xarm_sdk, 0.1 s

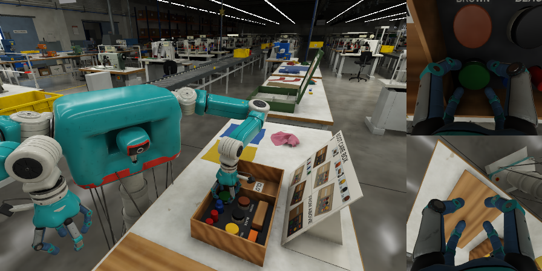R 374 -242 202, 1 0 -100, -35 94 0, 48, tips 0 -30 123, 31 0 123, 0 31 123, -31 0 123. L 349 256 54, -6 0 -100, 96 -29 -6, 59, tips 0 36 123, 36 0 123, 0 -36 123, -36 0 123. Base. Camera 817 -185 616, -73 52 -43, 58 81 -1
right.set_servo_cartesian([373.6, -242.3, 201.5, 179.9, 0.5, -159.3])
right.set_gripper_position(325)
right.move_thumb(0.0, -30.3, 123.4)
right.move_index(31.1, 0.0, 123.3)
right.move_middle(0.0, 31.2, 123.1)
right.move_ring(-30.9, 0.0, 123.4)
left.set_servo_cartesian([348.9, 255.5, 54.4, -176.7, 0.9, 73.1])
left.set_gripper_position(395)
left.move_thumb(0.0, 36.0, 123.0)
left.move_index(36.0, 0.0, 123.2)
left.move_middle(0.0, -36.1, 122.8)
left.move_ring(-36.1, 0.0, 122.8)
base.move(0.0, 0.0, 0.0)

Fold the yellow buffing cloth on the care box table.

right.set_servo_cartesian([373.6, -242.5, 201.6, 179.9, 0.5, -159.3])
right.set_gripper_position(326)
right.move_thumb(0.0, -30.4, 123.4)
right.move_index(31.2, 0.0, 123.3)
right.move_middle(0.0, 31.4, 123.1)
right.move_ring(-31.4, 0.0, 123.4)
left.set_servo_cartesian([349.6, 255.5, 67.0, -176.6, 0.9, 73.1])
left.set_gripper_position(364)
left.move_thumb(0.0, 32.0, 123.0)
left.move_index(32.0, 0.0, 123.2)
left.move_middle(0.0, -32.1, 122.8)
left.move_ring(-32.1, 0.0, 122.9)
